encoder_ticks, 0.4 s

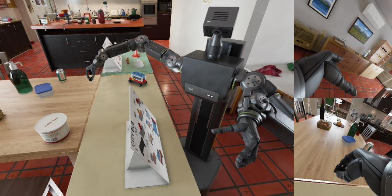R joints 36 107 -57 72 105 -35 38, 379 -745 935, 30 16 -94, 47 -88 0, 11, tips 14 25 104, 19 48 105, 5 48 105, -9 36 47, -18 35 43. L joints 35 58 -19 142 18 -79 137, 516 230 1096, 81 -55 -23, -56 -83 0, 81, tips 13 10 103, 18 -89 104, 3 -89 105, -11 -90 102, -24 -88 86. Torso joints 635. Base. Camera 860 248 1425, -62 -55 -55, -66 75 -1
2453,3269,1402,2866,3248,1651,2478,11,14,25,104,19,48,105,5,48,105,-9,36,47,-18,35,43,2445,2712,1828,3665,2257,1146,3602,81,13,10,103,18,-89,104,3,-89,105,-11,-90,102,-24,-88,86,635,0,0,2048

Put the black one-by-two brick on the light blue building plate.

2451,3268,1405,2866,3245,1650,2480,0,15,43,98,18,39,101,5,41,102,-9,37,47,-18,35,43,2444,2712,1828,3662,2257,1149,3601,81,13,10,103,18,-89,104,3,-89,105,-11,-90,102,-24,-88,86,635,-24,54,1920
